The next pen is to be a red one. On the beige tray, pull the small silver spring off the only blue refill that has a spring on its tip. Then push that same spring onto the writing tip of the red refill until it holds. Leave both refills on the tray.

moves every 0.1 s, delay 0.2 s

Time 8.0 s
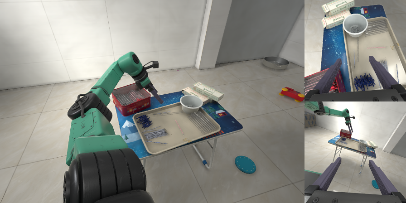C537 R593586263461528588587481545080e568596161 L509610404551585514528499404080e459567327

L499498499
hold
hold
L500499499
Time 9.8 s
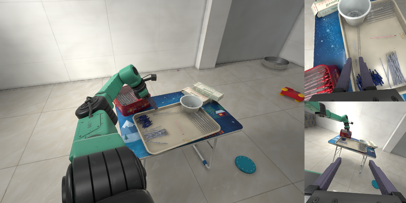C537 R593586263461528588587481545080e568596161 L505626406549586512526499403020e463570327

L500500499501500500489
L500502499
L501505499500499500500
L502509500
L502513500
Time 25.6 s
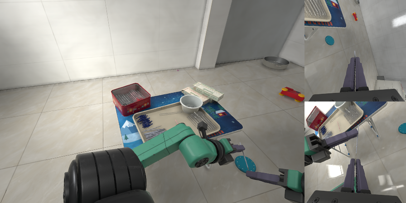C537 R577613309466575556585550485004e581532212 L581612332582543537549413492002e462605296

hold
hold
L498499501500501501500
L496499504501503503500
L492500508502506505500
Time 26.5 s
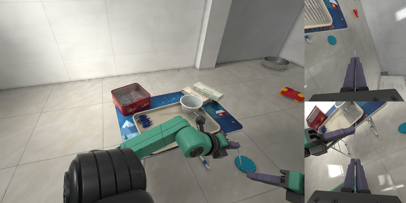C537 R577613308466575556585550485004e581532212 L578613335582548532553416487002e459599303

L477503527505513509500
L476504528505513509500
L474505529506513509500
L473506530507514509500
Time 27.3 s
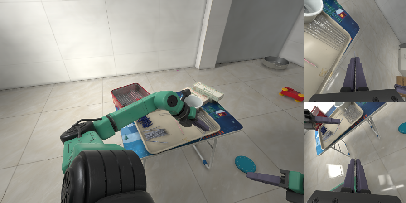C537 R577613308466575556585550485004e581532211 L556617360572569507563439451002e454583316

L471508531509513508500
L472509530509513507500
L473509529510513507500
L475510527510513507500
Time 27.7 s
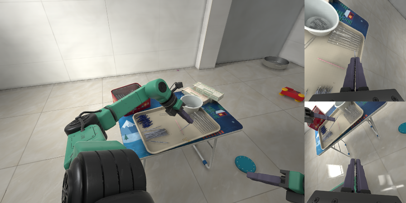C537 R577613308466575556585550485004e581532211 L543621375565576502557453433002e456579320

L476510526510513506500
L478510524511513505500
L480509521511513505500
L482509518511513505500
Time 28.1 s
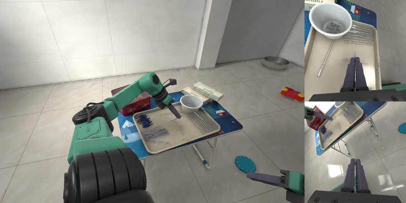C537 R577613308466575556585550485004e581532211 L532626387557582500545468417002e461574325

L485509514511514504500
L488509511511513503500
L491509508510512502500
L494510505508510502500
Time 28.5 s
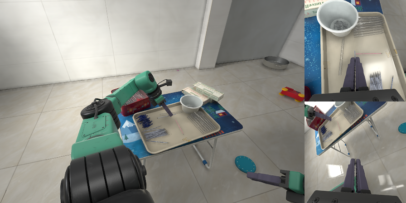C537 R577613308466575556585550485004e581532211 L524631395552585502528485405002e466573327

L496510502507508501500
L498508500504505501500
R499499499 L499506499502502500500
L500504499
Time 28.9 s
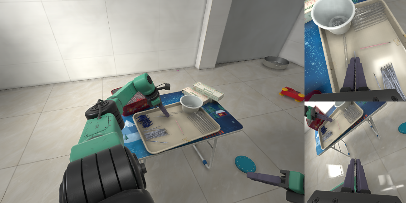C537 R577613308466575556585550485004e581532211 L521636398550586505513498401002e468574328

L500503499
hold
L499499499500500500510
L499499499500500500508
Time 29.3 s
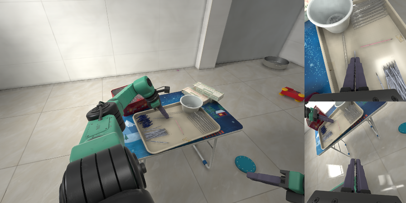C537 R577613308466575556585550485004e581532211 L521638398550586505511500401002e469575327

hold
hold
L500499498
hold
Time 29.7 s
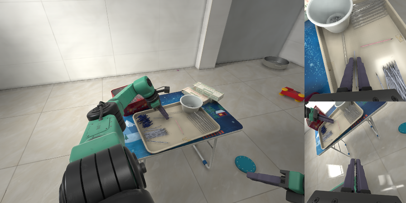C537 R577613308466575556585550485004e581532211 L521638399550586505511500401009e469575328

hold
L500497499
L500494499500499500500
L500490499500497500500
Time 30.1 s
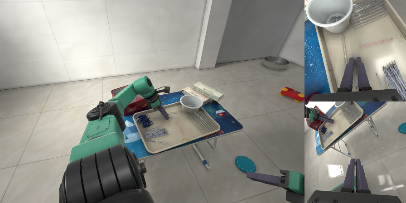C537 R577613308466575556585550485004e581532211 L521638398550586505511500401009e469575327

L499488498500494500511
L500487498500490500500
L501488497500487500500
L502490497500485500500
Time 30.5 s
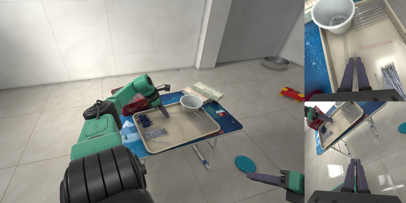C537 R577613308466575556585550485004e581532211 L521635398550586508516500401018e466573327

L503491496500484500500
L504492495500483500500
L504493494500483500500
L505493494500483499500
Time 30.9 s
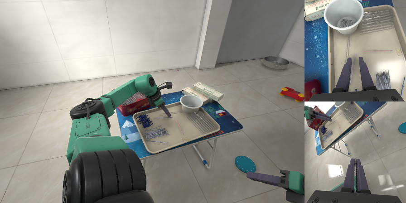C537 R577613308466575556585550485004e581532211 L522631398546587518537500407020e458571325

L505493493500483499500
L505494493500483500500
L506495492500483500500
L507496492500483500500
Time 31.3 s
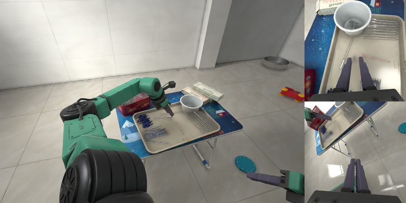C537 R577613308466575556585550485004e581532211 L525629395540586530560500420020e454570322

L506496491500483500500
L506496491500482500500
L507496491500482500500
L506497491499483500500
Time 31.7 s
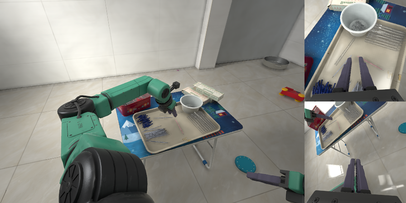C537 R577613308466575556585550485004e581532211 L527627392531586540578500438020e453568323

L506498491499483500500
L506498491499483500500
L506498492500483500500
L505499492500483500500
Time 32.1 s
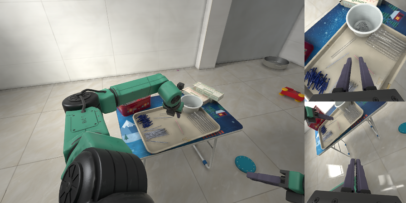C537 R577613308466575556585550485004e581532211 L530626389519587546592500461020e457564326

L504499492500483500500
L504499493500483499500
L503499494500483500500
L502500495499482500500
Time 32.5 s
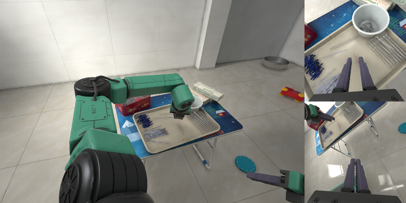C537 R577613308466575556585550485004e581532211 L533626386507586550599500486020e464554331

L501500495499483500500
L501500496500485500500
L501500497500487500500
L500499498500491499500
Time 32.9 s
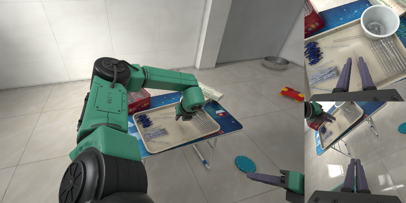C537 R576613308466575556585550485004e581532211 L534627384494587550599500512020e476544333

L500499498500495499500
L500499499500498500500
hold
L499498499
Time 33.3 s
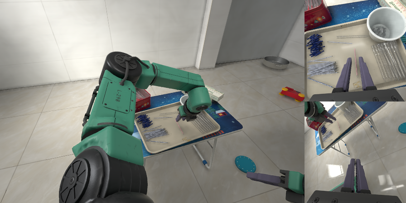C537 R576613308466575556585550485004e581532211 L535627383487587548596500526020e482541334

hold
hold
hold
hold
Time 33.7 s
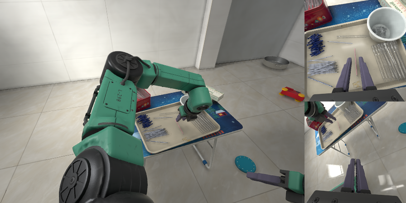C537 R576613308466575556585550485004e581532211 L535627383486587548596500527020e482541334

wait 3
L499501500500500500491
L498504501
L498507503
L498510504e510498500
L498513504e513498500
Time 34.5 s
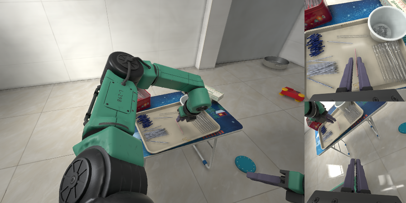C537 R576613308466575556585550485004e581532211 L534629384486587548596500527011e482542334

L499514504e513500500
L499513503500499499500e512501500
L499510501e511501500
L499507500
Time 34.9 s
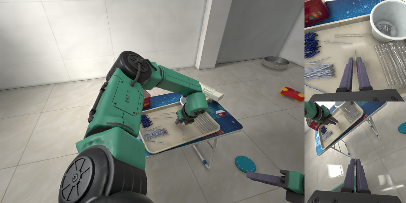C537 R576613308466575556585550485004e581532211 L533635386486587548596500527011e487541334

L499504499
L499502499
L500501499
hold
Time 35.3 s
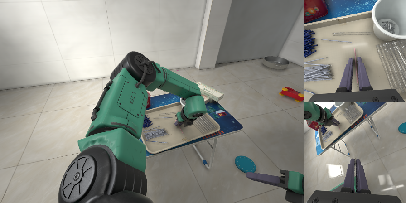C537 R576613308466575556585550485004e581532211 L533638386486587548596500528011e490542334

hold
L499502499500500500489
hold
hold
